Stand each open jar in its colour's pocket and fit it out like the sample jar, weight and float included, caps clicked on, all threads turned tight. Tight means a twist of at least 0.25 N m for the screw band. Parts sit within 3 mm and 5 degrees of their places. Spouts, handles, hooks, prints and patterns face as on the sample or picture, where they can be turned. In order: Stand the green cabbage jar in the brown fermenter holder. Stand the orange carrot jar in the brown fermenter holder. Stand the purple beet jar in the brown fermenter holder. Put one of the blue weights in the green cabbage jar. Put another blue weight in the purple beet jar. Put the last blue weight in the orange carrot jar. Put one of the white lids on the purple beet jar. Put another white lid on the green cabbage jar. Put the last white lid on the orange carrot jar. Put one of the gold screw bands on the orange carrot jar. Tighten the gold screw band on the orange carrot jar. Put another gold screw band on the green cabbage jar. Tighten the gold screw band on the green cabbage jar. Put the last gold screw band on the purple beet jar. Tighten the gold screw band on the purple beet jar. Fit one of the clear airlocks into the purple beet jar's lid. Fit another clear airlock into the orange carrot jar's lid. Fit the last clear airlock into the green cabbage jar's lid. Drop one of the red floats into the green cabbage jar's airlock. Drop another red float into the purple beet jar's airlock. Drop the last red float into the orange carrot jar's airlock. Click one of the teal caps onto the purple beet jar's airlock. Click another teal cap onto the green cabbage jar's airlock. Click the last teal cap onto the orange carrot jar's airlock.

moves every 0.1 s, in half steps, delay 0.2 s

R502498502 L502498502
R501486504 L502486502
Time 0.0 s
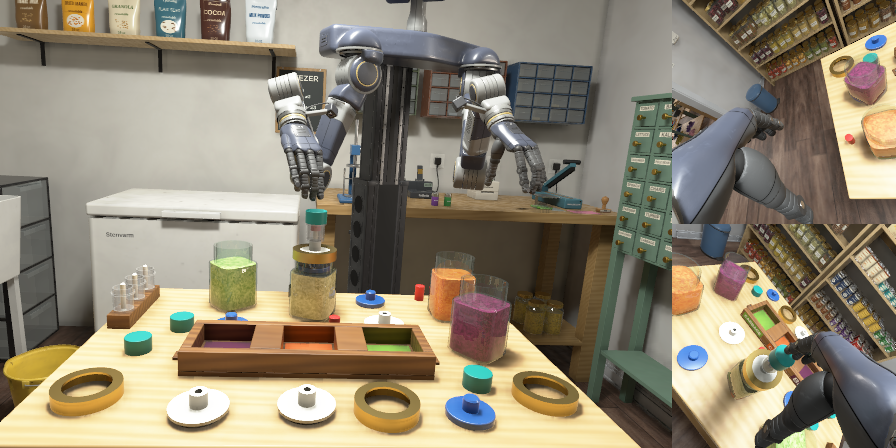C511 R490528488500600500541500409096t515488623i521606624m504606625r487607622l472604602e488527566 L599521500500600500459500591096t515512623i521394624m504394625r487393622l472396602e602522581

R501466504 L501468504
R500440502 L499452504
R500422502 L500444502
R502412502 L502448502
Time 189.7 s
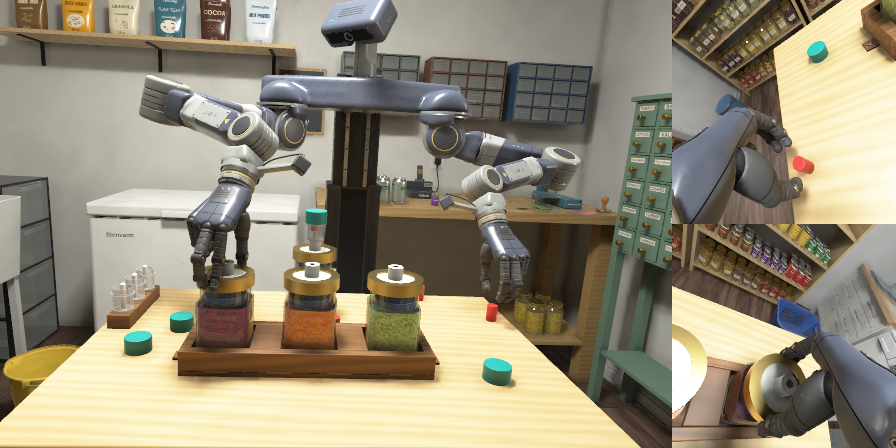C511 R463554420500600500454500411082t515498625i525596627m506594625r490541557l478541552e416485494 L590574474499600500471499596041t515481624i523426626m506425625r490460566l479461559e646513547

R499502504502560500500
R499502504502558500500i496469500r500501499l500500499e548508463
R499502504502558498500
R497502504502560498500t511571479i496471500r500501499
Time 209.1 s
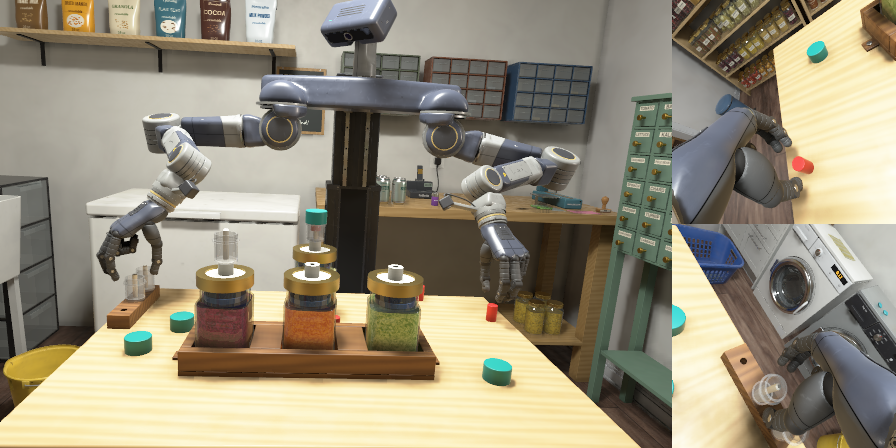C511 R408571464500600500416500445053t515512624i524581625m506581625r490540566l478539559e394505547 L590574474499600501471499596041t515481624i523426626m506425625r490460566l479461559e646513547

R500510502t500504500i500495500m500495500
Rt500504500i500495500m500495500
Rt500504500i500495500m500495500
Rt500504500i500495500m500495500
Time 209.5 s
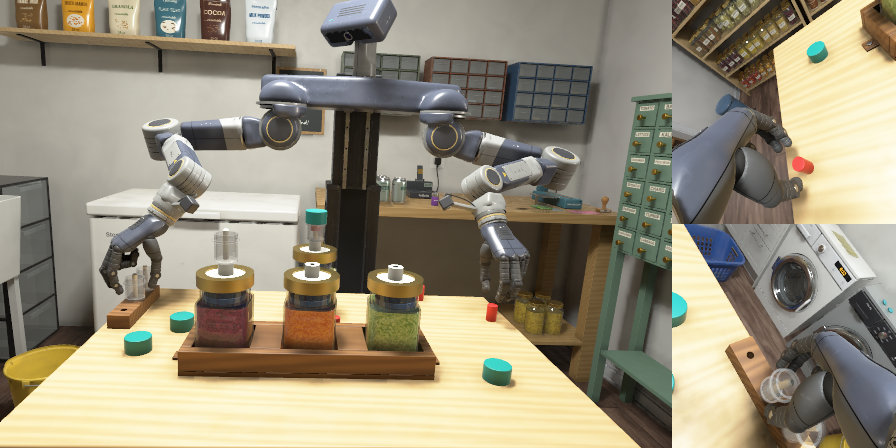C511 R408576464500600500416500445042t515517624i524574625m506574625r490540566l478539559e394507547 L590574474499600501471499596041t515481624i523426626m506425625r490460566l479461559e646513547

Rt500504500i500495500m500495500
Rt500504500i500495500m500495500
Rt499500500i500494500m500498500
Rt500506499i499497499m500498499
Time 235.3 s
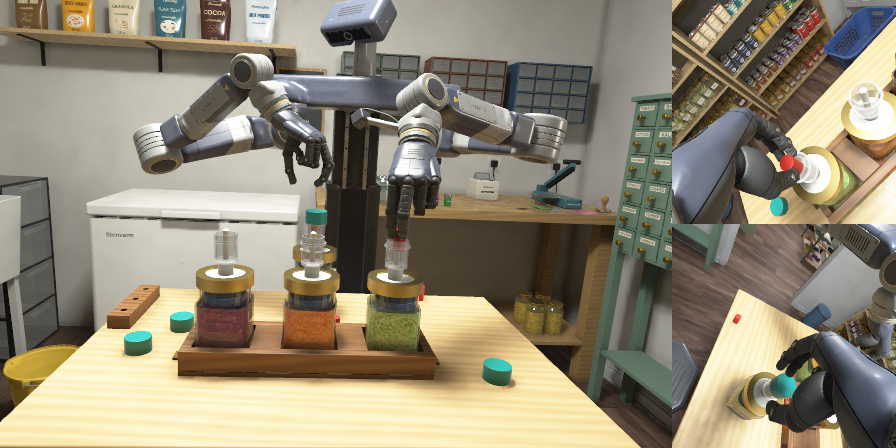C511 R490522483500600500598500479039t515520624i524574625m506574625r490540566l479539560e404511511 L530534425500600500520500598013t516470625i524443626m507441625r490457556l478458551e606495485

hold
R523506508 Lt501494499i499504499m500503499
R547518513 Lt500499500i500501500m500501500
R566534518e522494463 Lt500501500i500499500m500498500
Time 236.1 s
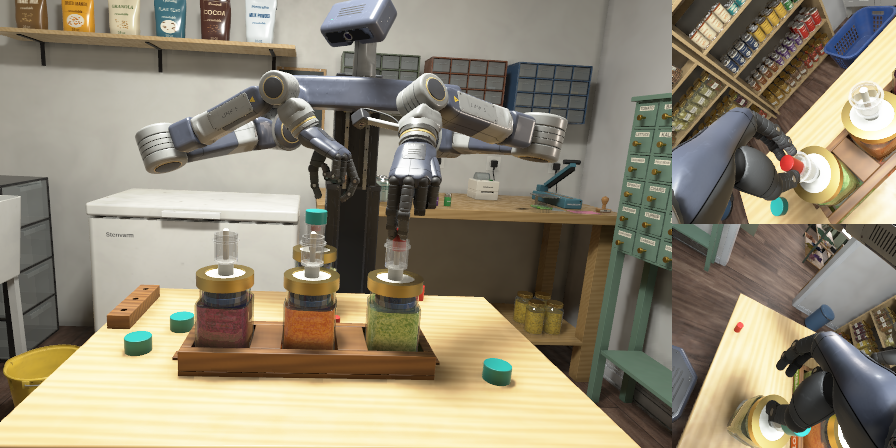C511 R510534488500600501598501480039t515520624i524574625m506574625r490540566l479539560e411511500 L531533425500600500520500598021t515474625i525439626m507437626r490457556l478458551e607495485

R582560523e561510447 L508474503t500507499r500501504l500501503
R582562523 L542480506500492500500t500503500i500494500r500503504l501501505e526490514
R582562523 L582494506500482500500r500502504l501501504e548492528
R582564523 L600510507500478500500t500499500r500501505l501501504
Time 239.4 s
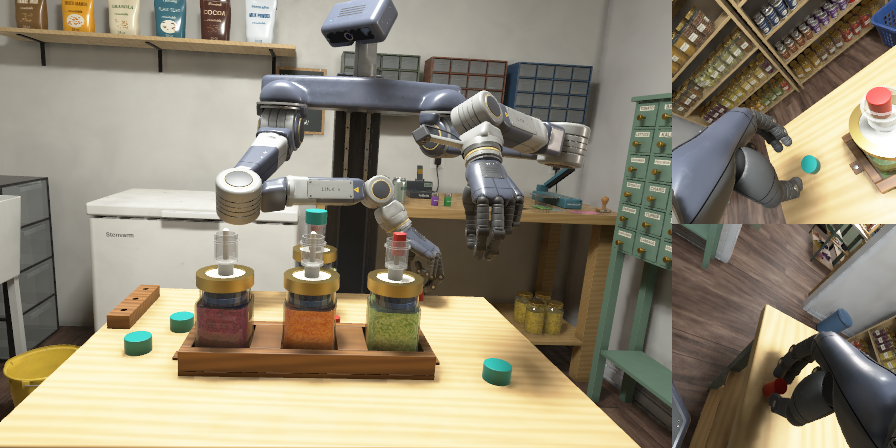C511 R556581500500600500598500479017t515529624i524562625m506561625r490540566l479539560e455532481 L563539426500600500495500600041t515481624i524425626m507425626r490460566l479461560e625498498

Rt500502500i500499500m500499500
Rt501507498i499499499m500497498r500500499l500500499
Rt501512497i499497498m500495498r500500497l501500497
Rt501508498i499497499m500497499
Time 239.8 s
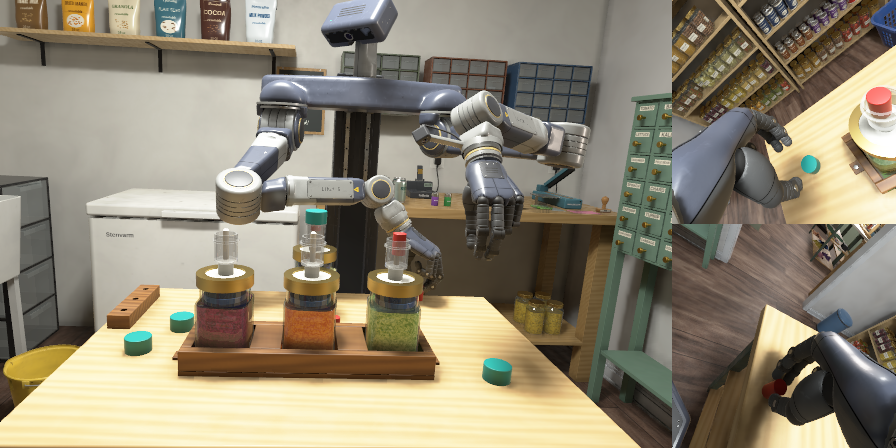C511 R556581500500600500598500479015t515530624i524560625m506560625r490540566l479539559e455532481 L563539426500600500495500600041t515481624i524425626m507425626r490460566l479461560e625498498

Rt501508498i500496499m500496499r500500497l501500497
R500498502r500500497
R500488502t500508498m500495498r500500497l500500498
R496476499i499496499r500500497l500500498
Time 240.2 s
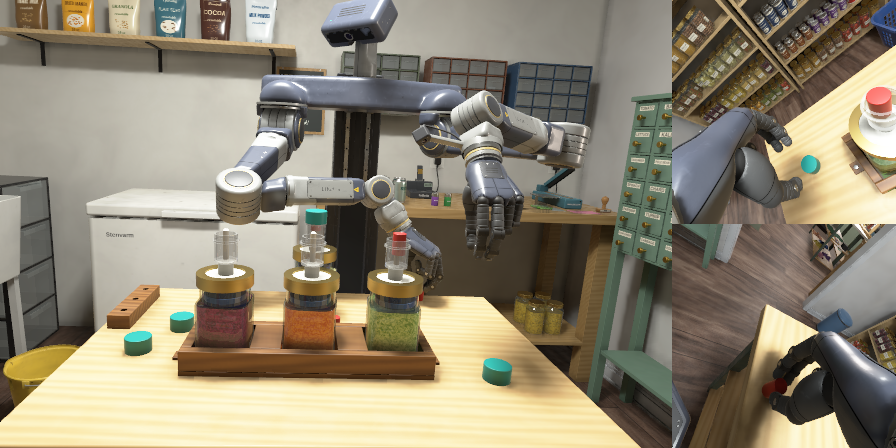C511 R556581500500600500598500479014t515531624i524560625m506560625r490540562l479539556e455532481 L563539426500600500495500600041t515481624i524425626m507425626r490460566l479461560e625498498

R486468486500508500500t500509498r500500497l500501498
R474462470500518500500l500501498
R459456451500524500500r500501498l500501498
R447450435500526500500i499495498l500501498e445468502
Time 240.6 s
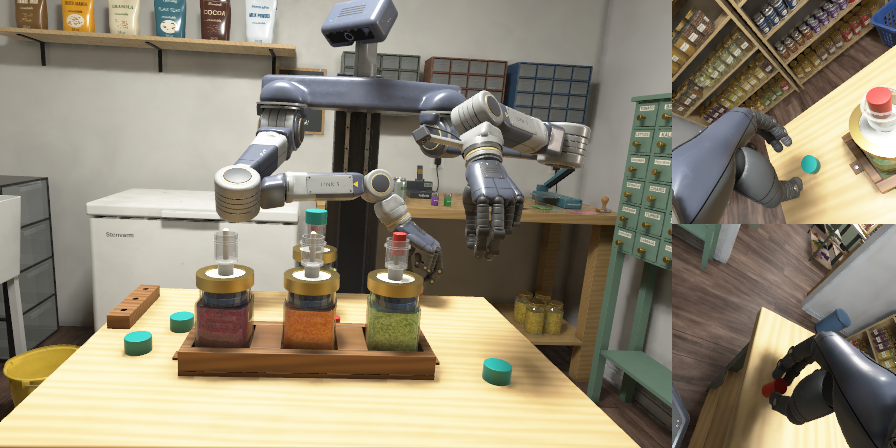C511 R554576497500600500597500475014t515531624i524560625m506560625r490540559l479540553e453529481 L563539426500600500495500600041t515481624i524425626m507425626r490460566l479461560e625498498

R442448430500528500500r500501498
R440448430500528500500t501510497m500495498r499501499l500501499
R438450432500528500500t501511497
R435450433498528502500r500502499
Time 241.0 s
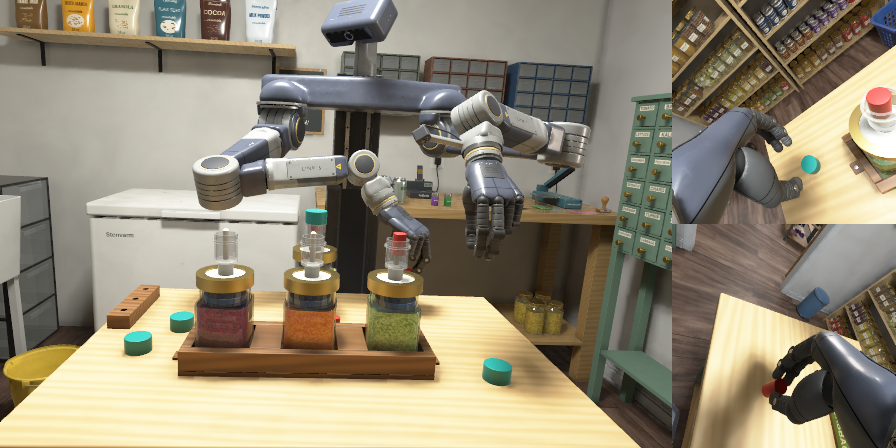C511 R543565483500600500590500456013t515531624i524559625m506560625r490541557l478541551e440523482 L562539426500600500495500600041t515481624i524425626m507425626r490460566l479461560e625498498

R435452433500528502500e449470515
R435452433500528500500m500494498r500501499e451470517
R433452435500528500500e459474518
R431452437500528500500e463476519
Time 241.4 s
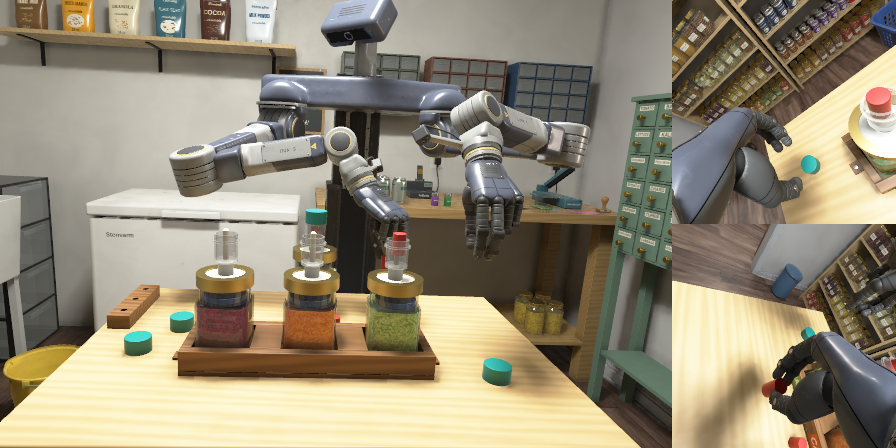C511 R527553466500600500576500436013t515531624i524559625m506560625r490543556l478542551e429517486 L562539426500600500495500600041t515481624i524425626m507425626r490460566l479461560e625498498

R428454439500528500500e462476521
R426454440500528502500e467476519
R426454442498528502500e471474518
R424456442498528500500e471476520
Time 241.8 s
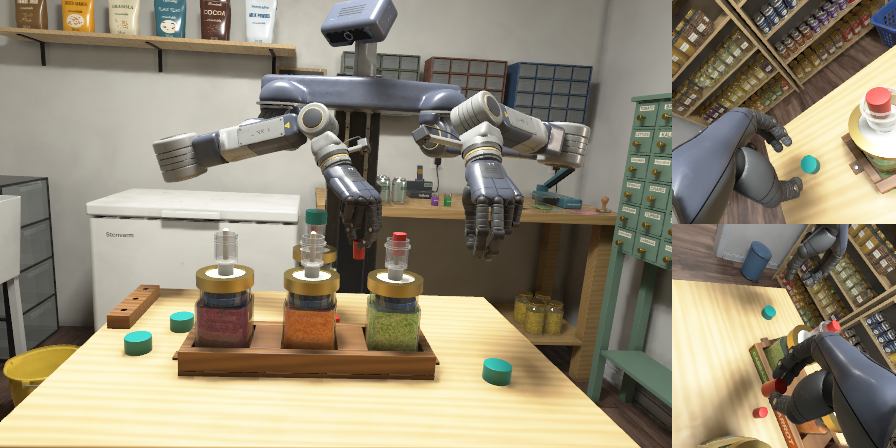C511 R513544453500600500563500422013t515531624i524559625m507560625r490543556l478542551e421512491 L562539426500600500495500600041t515481624i524425626m507425626r490460566l479461560e625498498

R422458444500528500500
R421458447500528500500
R421458449500528500500
R417460449500528502500e484474514
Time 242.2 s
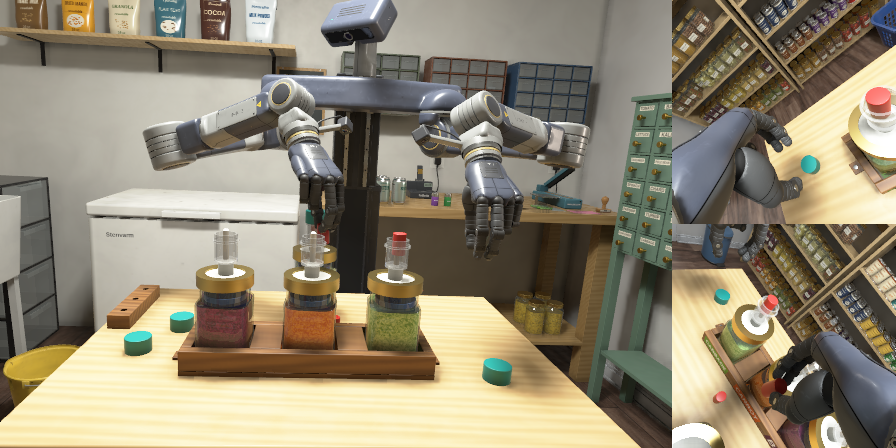C511 R496534440500600500545500411013t515531624i524559625m507560625r490543556l478542551e415507495 L562539426500600500495500600041t515481624i524425626m507425626r490460566l479461560e625498498

R415462449500528502500e484474514
R416466453500528500500e488478510
R425476458500526500500e491484509
R436484466498522502500e495488505
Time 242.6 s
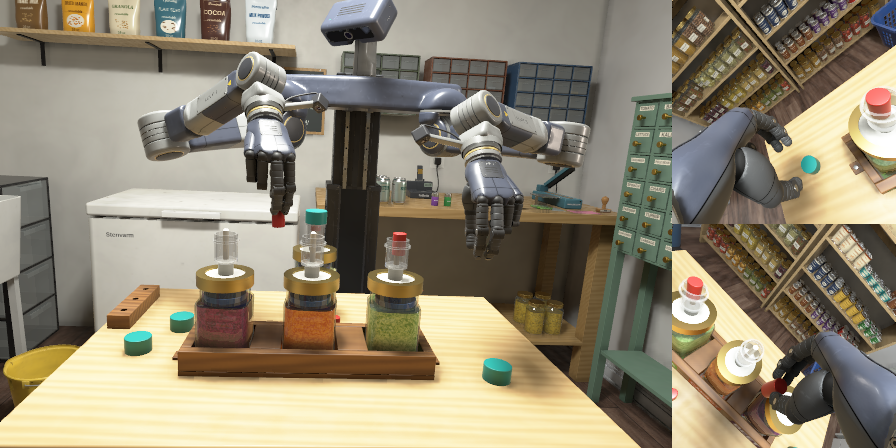C511 R477526428500600500525500403013t515531624i524559625m507560625r490543556l478542551e411502498 L562539426500600500495500600041t515481624i524425626m507425626r490460566l479461560e625498498

R453496477498520502500e495496505
R470508487500516500500
R485508494500510500500
hold
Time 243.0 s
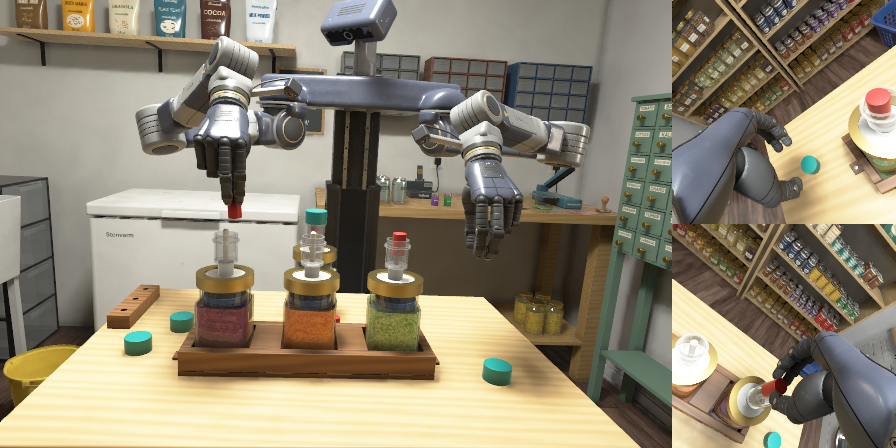C511 R464524421500600500507500400013t515531624i524559625m507560625r490543556l478542551e410501500 L562539426500600500495500600041t515481624i524425626m507425626r490460566l479461560e625498498

hold
hold
hold
hold
R504498503
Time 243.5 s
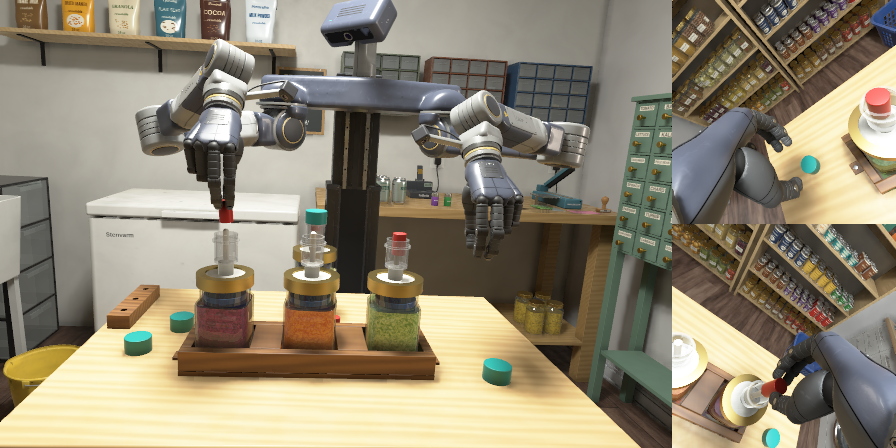C511 R463524421500600500505500400013t515531624i524559625m507560625r490543556l478542551e410501500 L562539426500600500495500600041t515481624i524425626m507425626r490460566l479461560e625498498

hold
hold
hold
R500506502499500504500
R500514502501500508500
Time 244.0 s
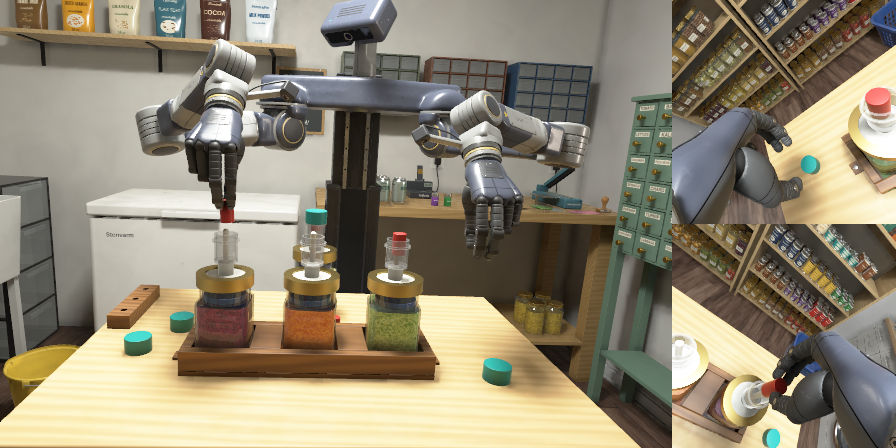C511 R464524421500600500505500400013t515531624i524559625m507560625r490543556l478542551e410501500 L562539426500600500495500600041t515481624i524425626m507425626r490460566l479461560e625498498

R502520502
R502524502500500502500
R500528502
R500526502
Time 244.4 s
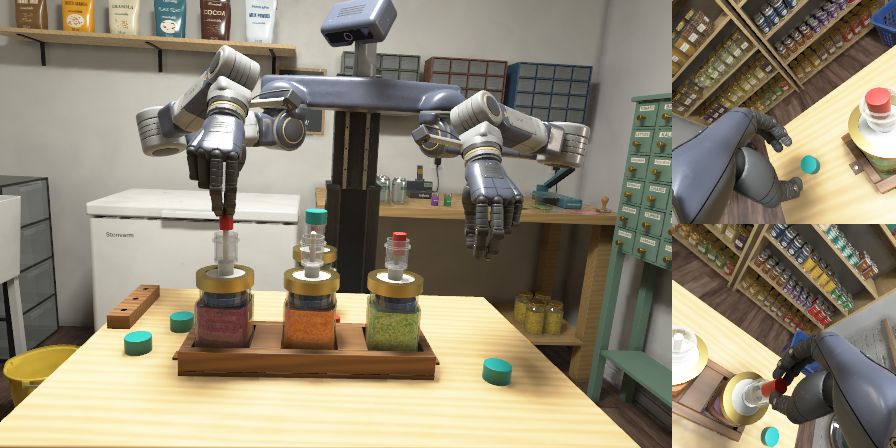C511 R464529421496600500505501400013t515531624i524559625m507560625r490543556l478542551e410503499 L562539426500600500495500600041t515481624i524425626m507425626r490460566l479461560e625498498

R499520504
R499512504
R502504502
R502500502
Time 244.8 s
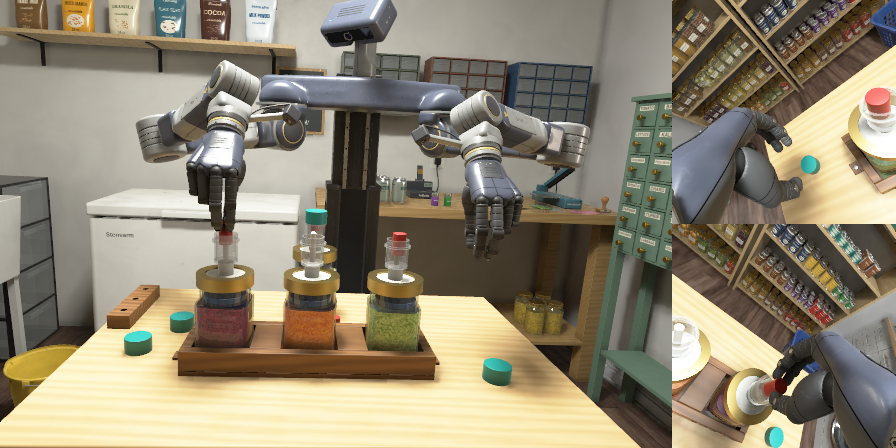C511 R463534421496600500505500400013t515531624i524559625m507560625r490543556l478542551e410506500 L562539426500600500495500600041t515481624i524425626m507425626r490460566l479461560e625498498

hold
hold
Rt501506499i500498500m500497499 L491498521500512500500
Rt500501500i500499500m500499500 L480500541500528500500
R502496502t500499500i500501500m500501500 L469508560500534502500
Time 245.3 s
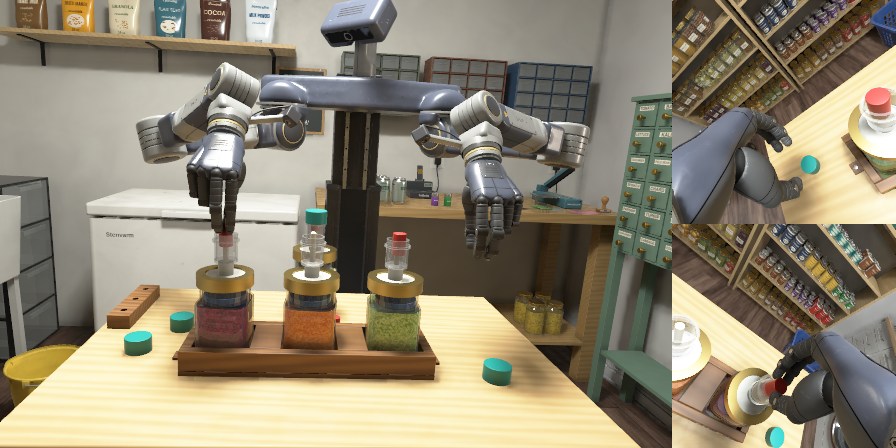C511 R463534421496600500505500400014t515531624i524560625m507560626r490543556l478542551e410506500 L561539428500600500499500600041t515481624i524425626m507425626r490460566l479461560e626499499

Rt500497500i500503500m500503500 L457520572500534502500e515520519
R500496502t500497500i500504500m500504500 L448528573500534500500e510518512
R500494502t500493500i500508500m500510500r500499502l500499501 L443532566500536500500e503520505
R500482502t500486500i500516500m500517500r500497503l501497503 L437538557500536500500e489526492
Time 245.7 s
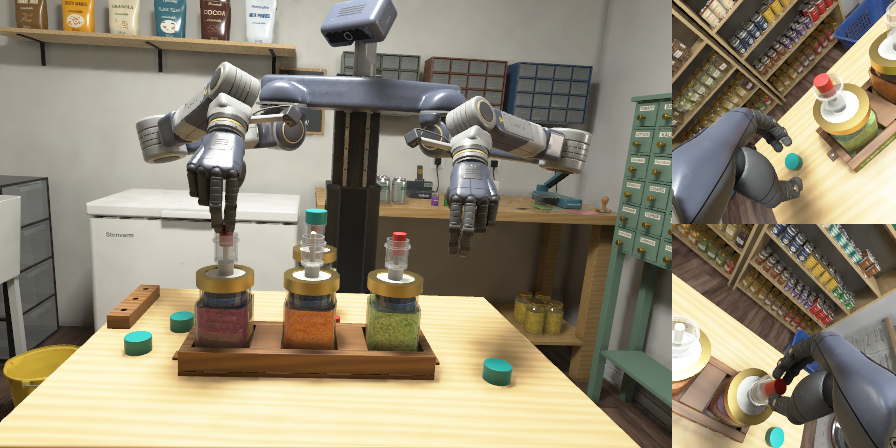C511 R463533421496600500505500400020t515528625i524563625m507563626r490543556l478542551e410505500 L553543442500600500525500597041t515481624i524425626m507425626r490460566l479461560e629502503

R495476503t500482500i500520500m500520500r500498506l501498505 L432540546500534500500e480524483
R469500505500504500500r500499504e487496516 L426542533500534500500e472524473
R438528507500510500500l500500502 L422542522500536502500e460522468
R428550509500512498500r500500502l500500502 L420544510502536502500
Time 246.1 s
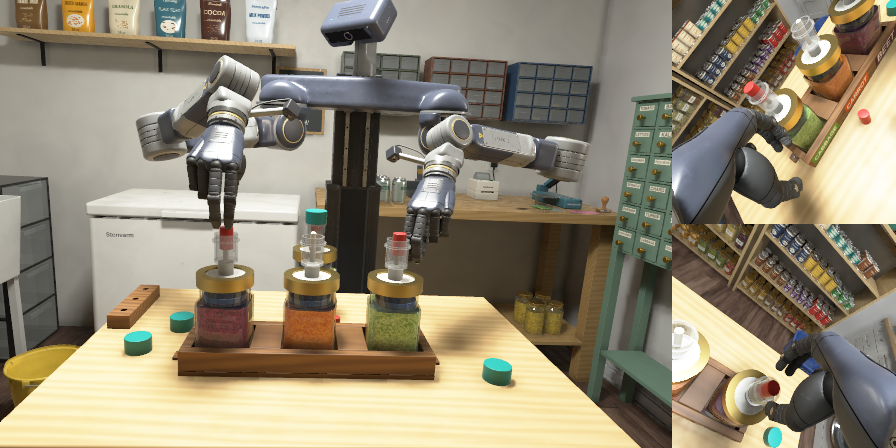C511 R462530421496600500505500400053t515512625i524581625m507582626r490540560l479539555e409504501 L540551451500600500547500588041t515481624i524425626m507425626r490460566l479461560e625507500

R430560508498510498500 L421544500500534500500
R434566506498510500500i500501500r500500502 L422546492500534500500
R438566507500512500500r500500502l501500502 L427546487500534502500
R444568508500512498500r500500502e490536537 L440544485500534502500e449516474
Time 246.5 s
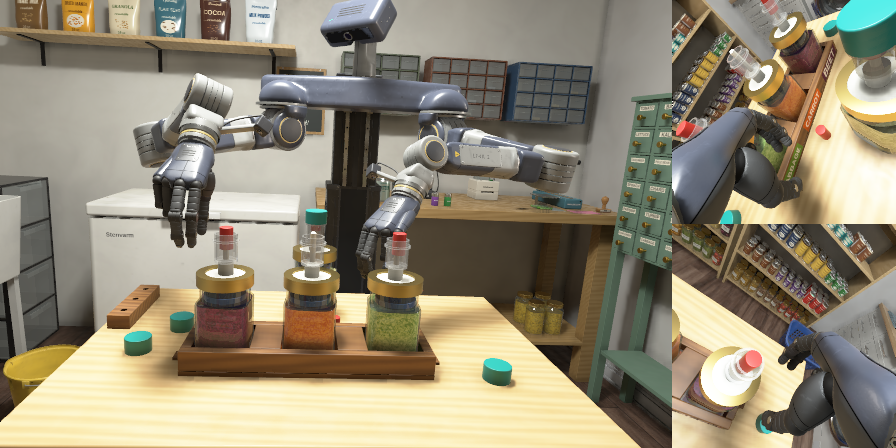C511 R447542422497600500497500400062t515508625i524585625m507585626r490540563l478539557e404513512 L522561452500600500569500573041t515481624i524425626m507425626r490460566l479461560e614513492

R446570508498512498500r500500502l500500502e492534539 L452540485498532502500
R450574509498512500500l500500501 L469534489498532502500
R456576508500510500500 L484526496500530502500
R467570505500508500500 L496514499500518502500
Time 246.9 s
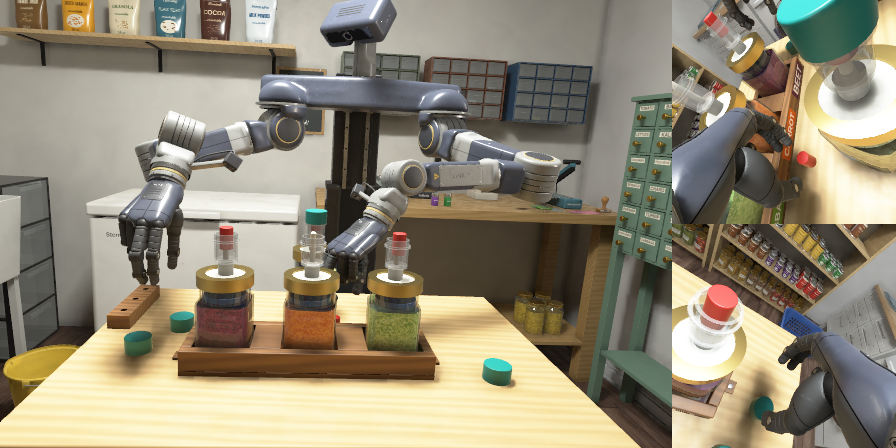C511 R434558423499600500488500401062t515508625i524585625m507585626r490540565l479539559e403521520 L509571449500600500585500553041t515481624i524425626m507425626r490460566l479461560e605516487

R477560505500508500500
R489546504500508500500e507520507 L502498502
R495532503e506512503
R500516502498502500500e504508501
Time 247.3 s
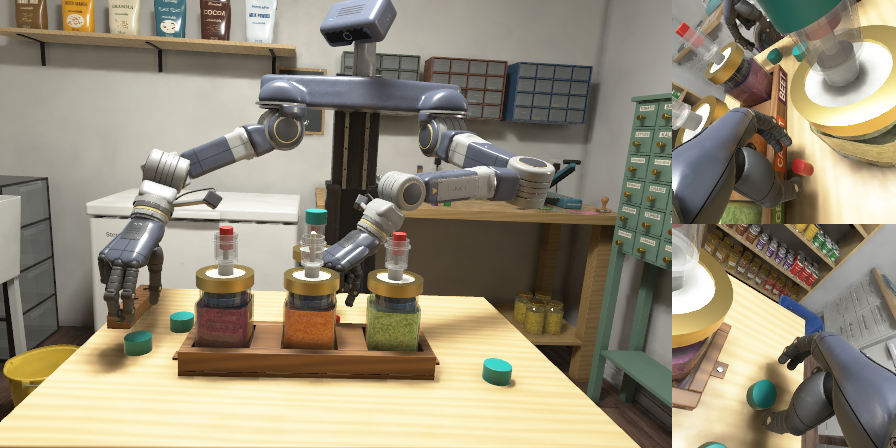C511 R427574424500600500481500402062t515508625i524585625m507585626r490540566l479539560e404529524 L507574448499600500590501543041t515481624i524425626m507425626r490460566l479461560e604518487

hold
hold
hold
hold
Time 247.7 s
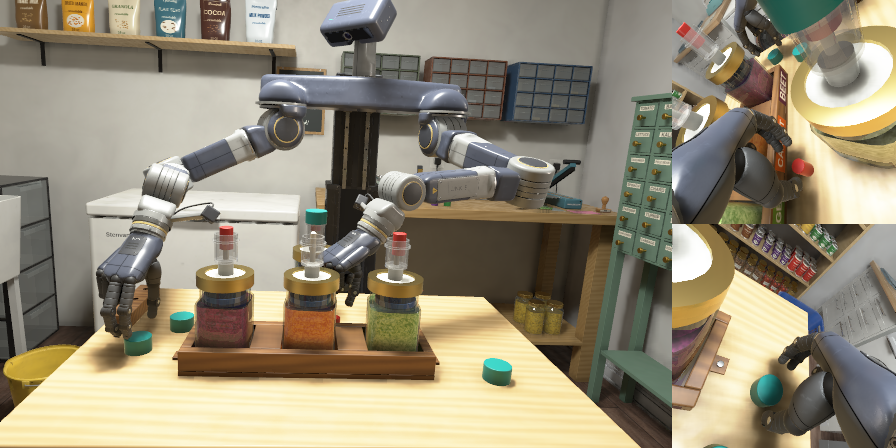C511 R427576424500600500480500402062t515508625i524585625m507585626r490540566l479539560e405530524 L507574448499600500590501543041t515481624i524425626m507425626r490460566l479461560e604518487

hold
L504500503
L506500503
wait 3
L500514502500500498500t500495500i500506500m499506500
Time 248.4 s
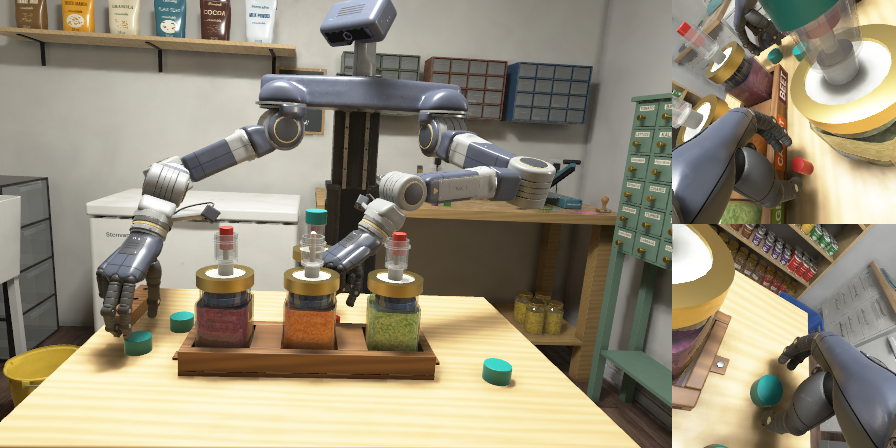C511 R427576424500600500480500402062t515508625i524585625m507585626r490540566l479539560e404530524 L508574448499600500590501543041t515481624i524425626m507425626r490460566l479461560e605518488

L498530500
L498532500i500506500m500506500
L502524502498500500500t500496500i500506500m500506500
L502512502i500506500m500506500
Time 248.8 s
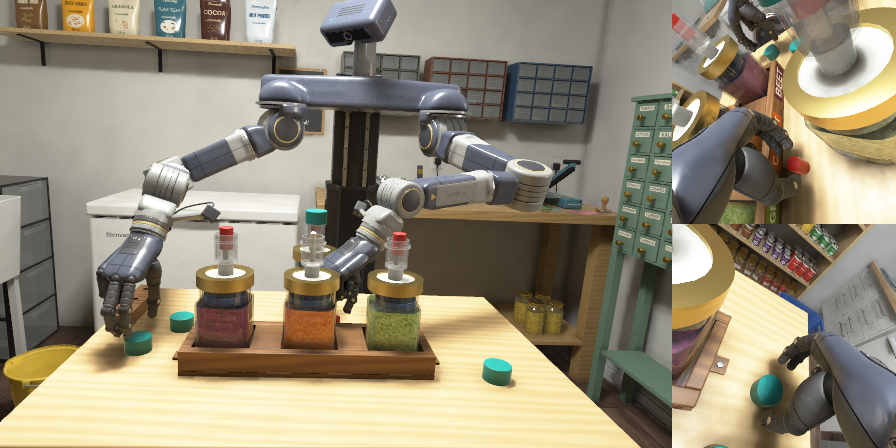C511 R427576424500600500480500402062t515508625i524585625m507585626r490540566l479539560e404530524 L507579448500600501590500543030t515477624i524431626m506431626r490460566l479461560e603521488

R502498502 L502504502t500496500i500506500m500506500
L502500502t500496500i500506500m500506500
Lt500496500i500506500m500506500
Lt499496500i500506500m500506500
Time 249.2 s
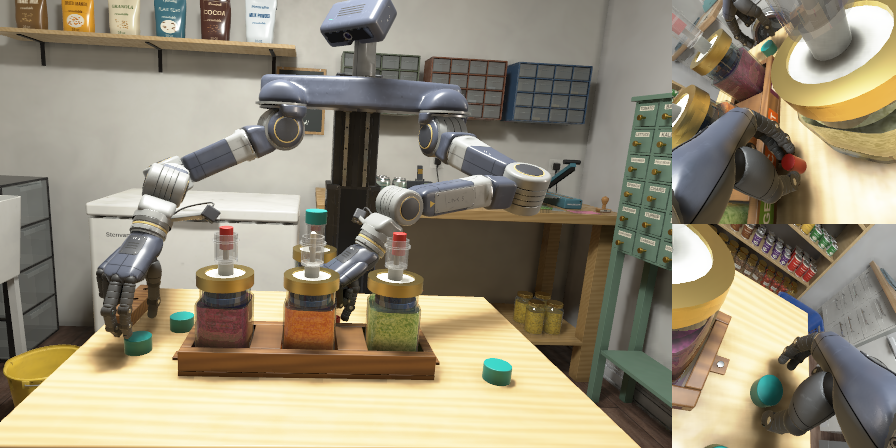C511 R427576424500600500480500402062t515508625i524585625m507585626r490540566l479539560e405530524 L507581448500600500590500543019t516472624i524439626m506439626r490460566l479461560e603522488

Lt499500500i500502499m500504499
Lt500495499i499503499l500500499
Lt501489497i499503498m500503497r500500498l500500498
Lt502486496i499505498m500504497r500500497l501500497
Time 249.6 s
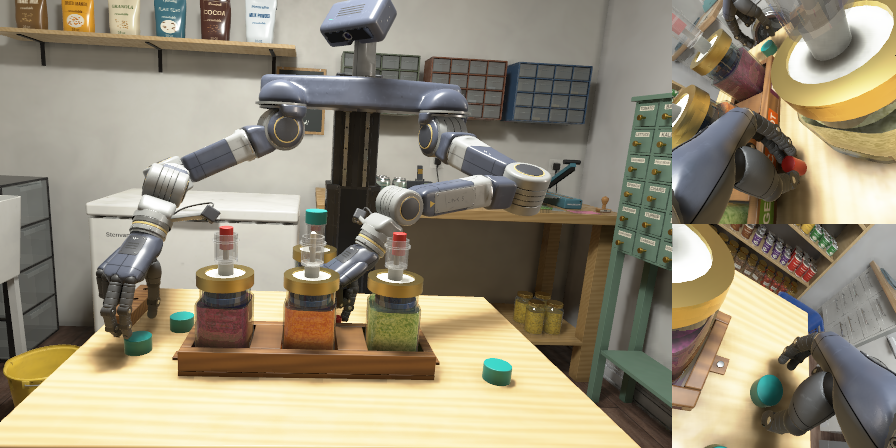C511 R427577424500600500480500402062t515508625i524585625m507585626r490540566l479539560e405530524 L507581448500600500590500543015t515472625i524442626m506442626r490460566l478461559e603522488

Lr500500497l501499497
Li499507498m499506498r500500497
Lr500500497l501499498
Lr500500497l500500498
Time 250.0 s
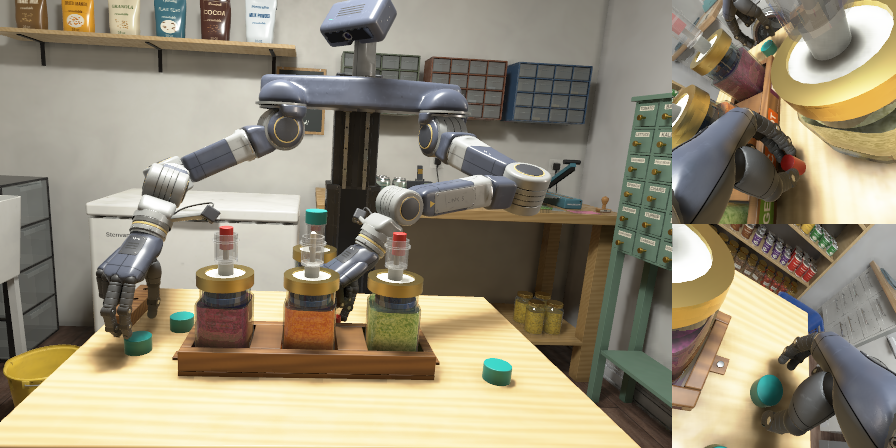C511 R427577424500600500480500402062t515508625i524585625m507585626r490540566l479539560e405530524 L507581448500600500590500543013t515470624i524442625m506442625r490460562l479460556e603522488

hold
L502496502r500499497l500500498
L502486502
L502474502r500499498l500499498e501482494
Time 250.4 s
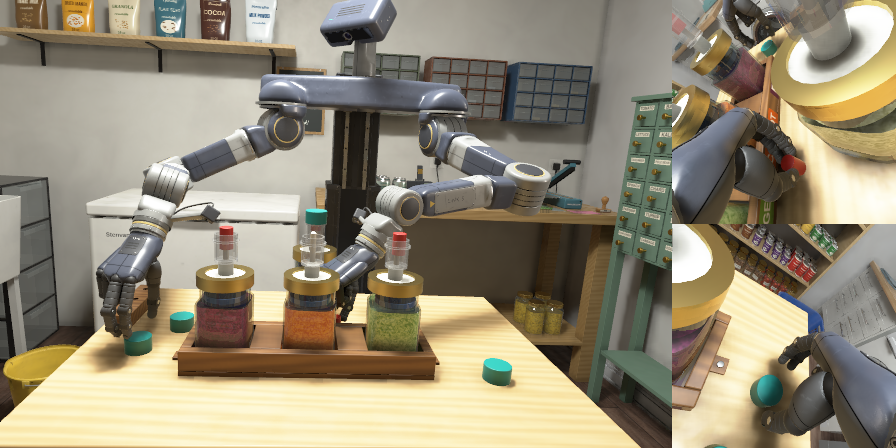C511 R427577424500600500480500402062t515508625i524585625m507585626r490540566l479539560e405530524 L507581448500600500590500543013t515470624i524442626m506442625r490460559l479460554e603522488

L502460502500496500500e501476492
L500448500500492500500r499499498e502468490
L496428499500488500500l500499499
L490410498500486500500
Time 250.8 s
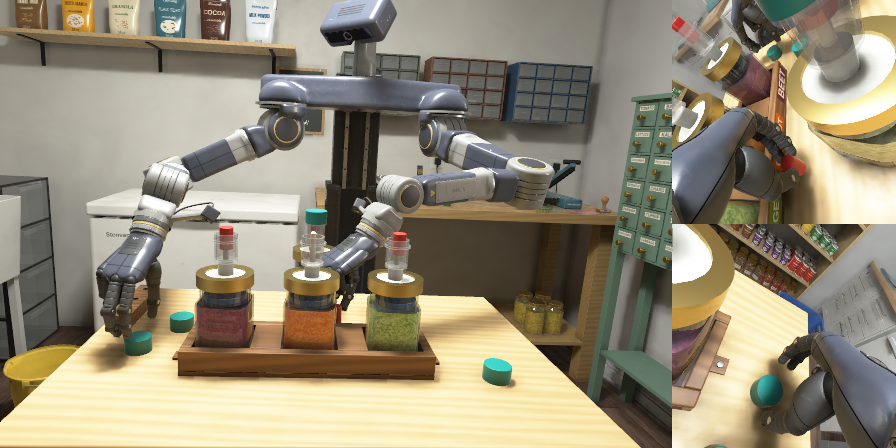C511 R427577424500600500480500402062t515508625i524585625m507585626r490540566l479539560e405530524 L507571448500600500589500546013t515470624i524442626m506442625r490458557l478459552e604516487

L484404496500486500500
L479406491500484500500e478446483
L474408486500484500500e469444481
L470410481500484500500e462444482
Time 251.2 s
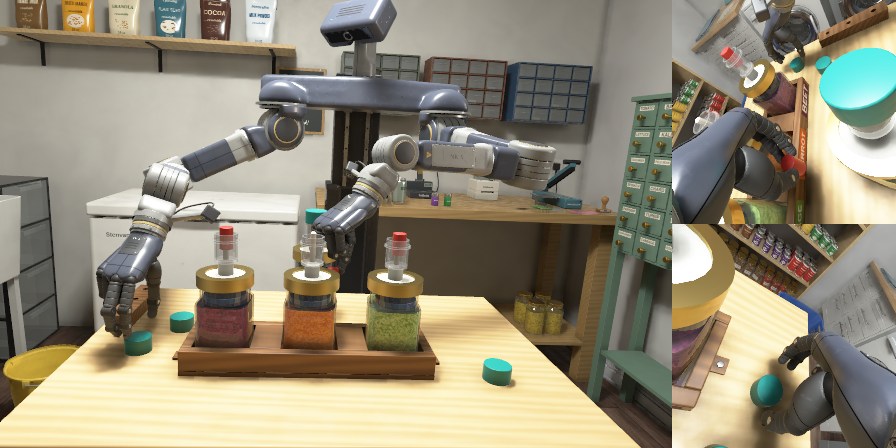C511 R427576424500600500480500402062t515508625i524585625m507585626r490540566l479539560e405529524 L504552446500600500583500555013t515470624i524442626m506442625r490458556l478458551e601506483

Re501500494 L469414475500484500500e454448483
L469416465500484500500e449454486
L475424452500486500500e451456490
L487434441500486500500
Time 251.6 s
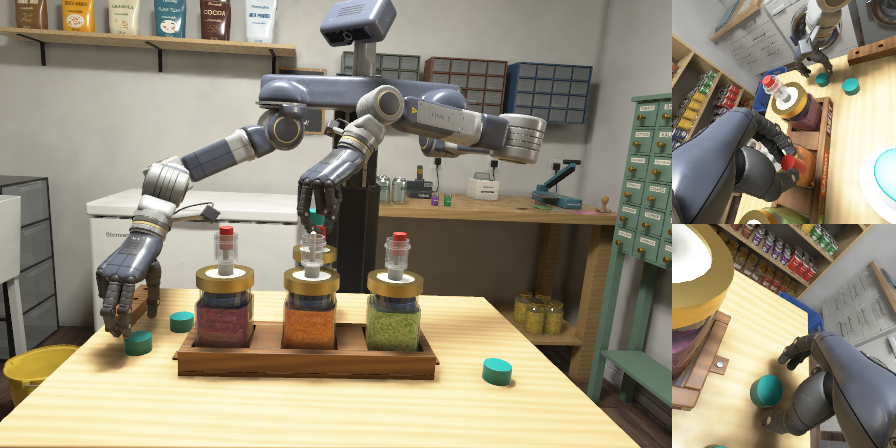C511 R427576424500600500480500402062t515508625i524585625m507585626r490540566l479539560e404529524 L497533440500600500576500565013t515470624i524442626m506442625r490458556l478458551e591494480

L501454438500486500500
L511474441500488500500
L515494456498492500500
L512506474498494502500
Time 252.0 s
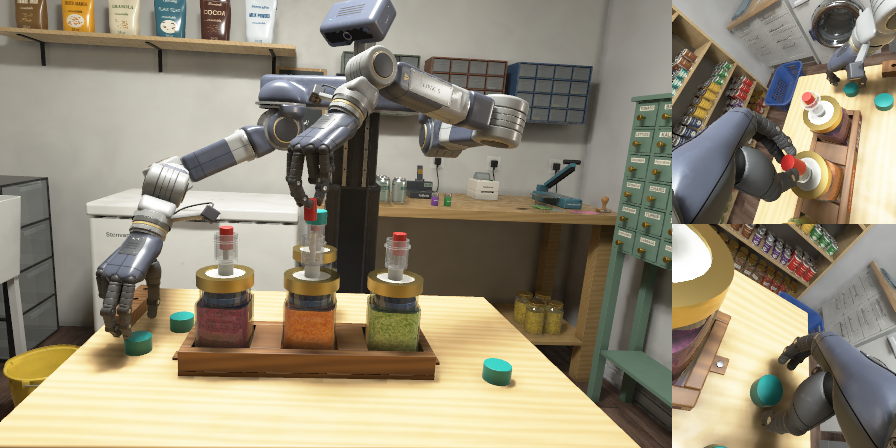C511 R427577424500600500480500402062t515508625i524585625m507585626r490540566l479539560e404530524 L495523427501600501569499572013t515470624i524442626m506442625r490458556l478458551e583488479

L508508489
hold
hold
hold
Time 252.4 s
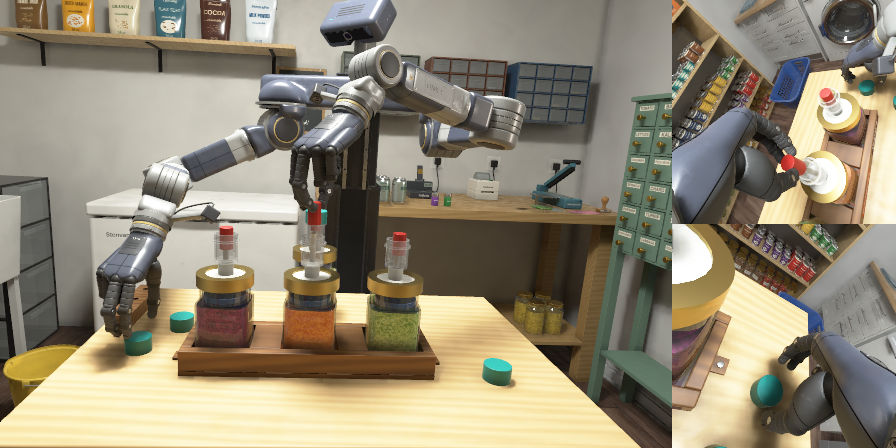C511 R427576424500600500480500402062t515508625i524585625m507585626r490540566l479539560e404529524 L497524423500600500567500574013t515470624i524442626m506442625r490458556l478458551e582489478

L504508503497500504500
L504516503497500506500
L504522503499500504500
L504526503
L502528502e504510501
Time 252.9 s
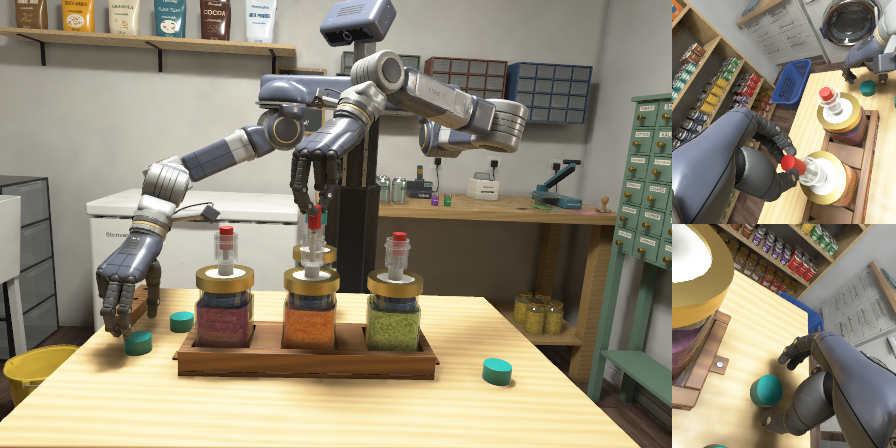C511 R427576424500600500480500402062t515508625i524585625m507585626r490540566l479539560e404529524 L497527423498600499567502574013t515470624i524442626m506442625r490458556l478458551e584492478

L501528504
L501520504
L502512502
hold
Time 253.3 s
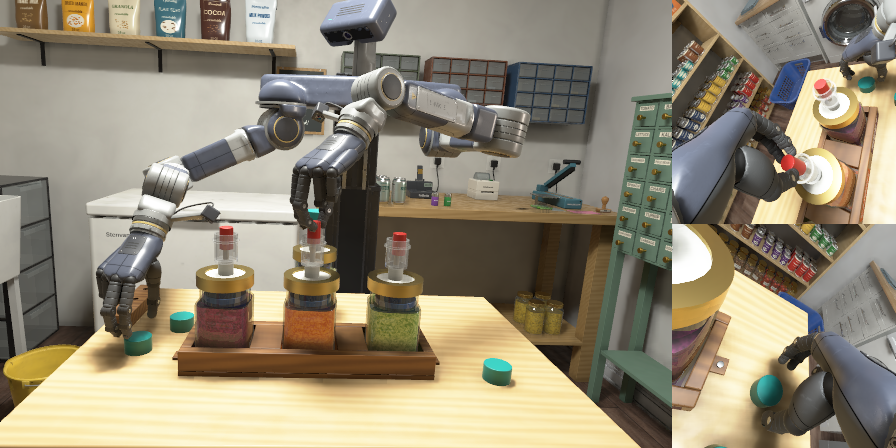C511 R427576424500600500480500402062t515508625i524585625m507585626r490540566l479539560e404529524 L497533423497600500567502574013t515470624i524442626m506442625r490458556l478458551e585494478

hold
hold
R502516502t500504500i500495500m500495500 Lt500494499i499504499m500502499r500499500
R500536502 Lt499500500i500501500m500501500r500500499
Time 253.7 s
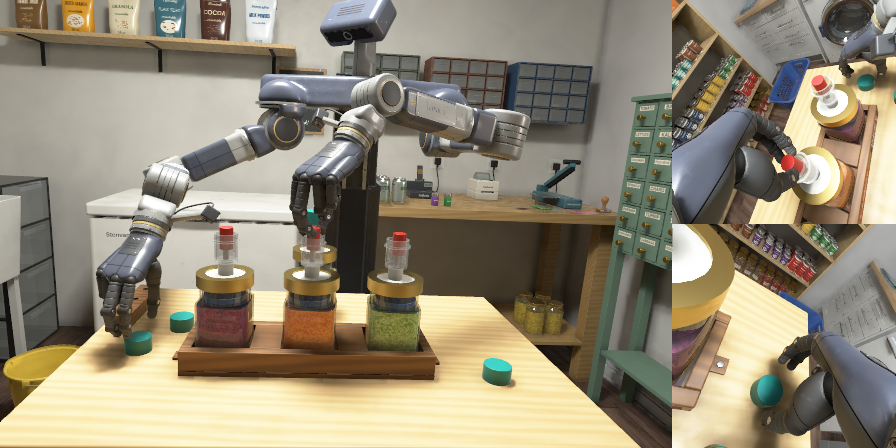C511 R427577424500600500480500402062t515508625i524585625m507585626r490540566l479539560e404529524 L497534423497600500567502574013t515470624i524442626m506442625r490458556l478458551e585495478

R500538502t500504500i500495500m500494499 Lt500501500i500498500m500499500r500501500
R502528502500500500500t500504500i500495500m500494499 Lt500502500i500497500m500497500r500501500
R502514502t500504500i500495500m500494500 L502496502t501503500i500496500m500496500
Rt500504500i500495500m500495500 L503492505t500508500i500489500m500489500r500500502l500501501
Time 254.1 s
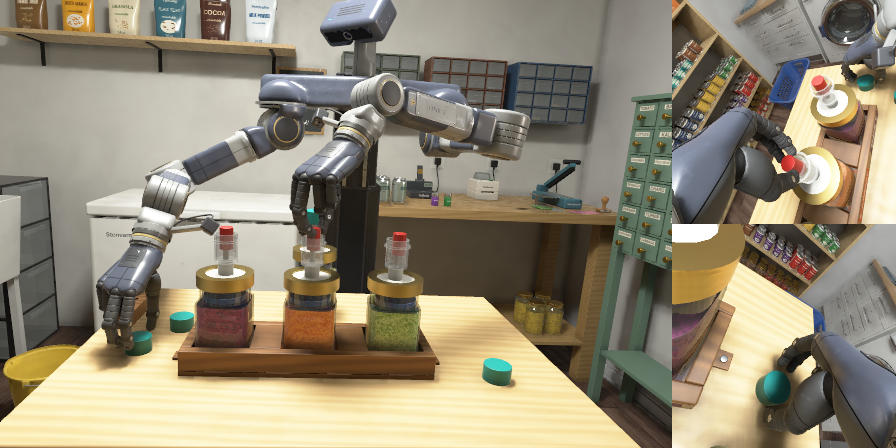C511 R426583424500600500480500402052t515512625i524580625m507579625r490540566l479539560e406533525 L497534422497600500567502574016t515472624i525441626m506441626r490459556l478458551e585495478

Rt500504500i500495500m500495500 L503480505t500515500i500482500m500482500r500501503l500500503
R502498502t500504500i500495500m500495500 L509472497500498500500t500519500i499478500m500478500r500501507l500501504
Rt500505500i500495500m500495500 L534482475500494500500t500512500
Rt500501500i500495500m500495500 L562498453500488500500t500505500l501502504
